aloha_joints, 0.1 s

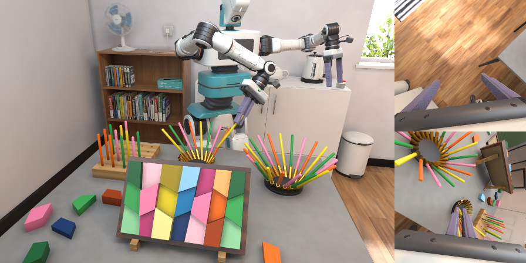R joints 108 9 -119 98 -92 99 -102, 463 -166 193, 21 -61 -77, 3 -78 62, 9. L joints 105 91 -85 119 -92 98 -133, 387 452 291, 24 9 -97, 34 -94 0, 128. Torso joints 377. Base. Camera 1362 -763 598, -84 38 -39, 41 91 1
[1.836, 1.580, -1.488, 2.070, -1.603, 1.702, -2.319, 1.00, 1.878, 0.155, -2.078, 1.710, -1.609, 1.720, -1.786, 0.07, 0.377, 0.000, 0.000, 0.000]

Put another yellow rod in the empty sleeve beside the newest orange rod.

[1.836, 1.581, -1.488, 2.070, -1.602, 1.701, -2.320, 1.00, 1.830, 0.116, -2.112, 1.687, -1.660, 1.692, -1.813, 0.00, 0.377, 0.000, 0.000, 0.000]
